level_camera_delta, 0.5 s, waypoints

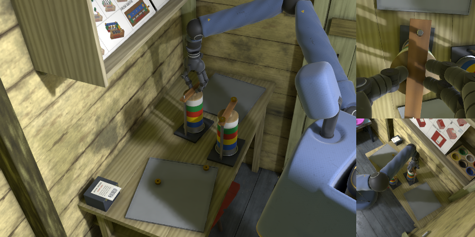R 24 1157 1598, 0 100 0, 84 0 -55, 24, tips 0 -23 176, 15 24 177, -15 23 177. Base. Camera 1432, -3 65 76, 100 5 0

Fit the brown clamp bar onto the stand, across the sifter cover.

R500498500500499500508t500496500i500504501m500504500 B500500500
